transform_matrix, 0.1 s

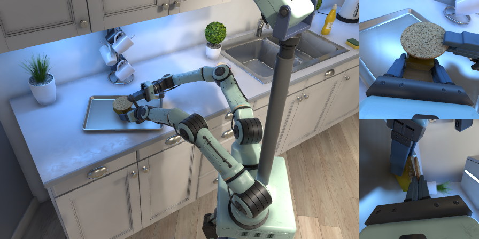R 534 -386 73, 76 63 -16, 10 12 99, 5. L 541 -327 24, 63 -54 -56, -66 -75 0, 65. Camera 181 862 1070, 6 -75 -66, -99 -12 4
right matrix: -0.642 0.101 0.760 0.534 0.766 0.124 0.631 -0.386 -0.030 0.987 -0.157 0.073; gripper: 0.005
left matrix: 0.420 -0.657 0.626 0.541 -0.369 -0.754 -0.544 -0.327 0.829 -0.002 -0.559 0.024; gripper: 0.065

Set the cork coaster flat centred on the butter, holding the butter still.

right matrix: -0.641 0.102 0.761 0.534 0.767 0.124 0.629 -0.386 -0.030 0.987 -0.157 0.072; gripper: 0.007
left matrix: 0.419 -0.657 0.626 0.540 -0.369 -0.754 -0.544 -0.327 0.830 -0.003 -0.558 0.024; gripper: 0.064
